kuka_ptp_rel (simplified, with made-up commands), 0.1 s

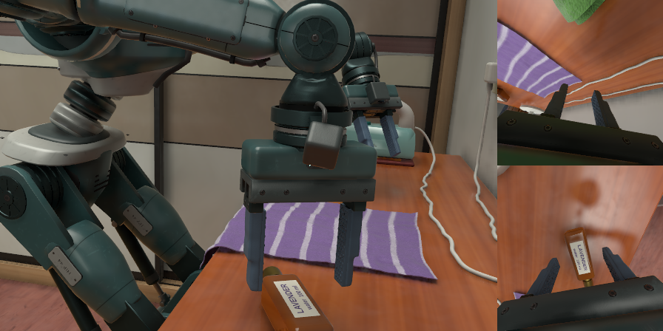R joints 97 68 -109 75 -87 79 -112, 482 -505 788, 1 -5 -100, -88 -48 2, 75. L joints 79 26 -86 94 69 -56 18, 540 -18 814, 36 -46 -82, 80 61 1, 42. Torso joints 266. Base. Camera 546 -934 993, -26 94 -24, 96 27 4

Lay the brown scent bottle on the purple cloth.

R: PTP_REL {A1 -0.18, A2 -0.07, A3 -0.03, A4 0.18, A5 -0.03, A6 -0.19, A7 0.27}
R: GRIP(69.6)
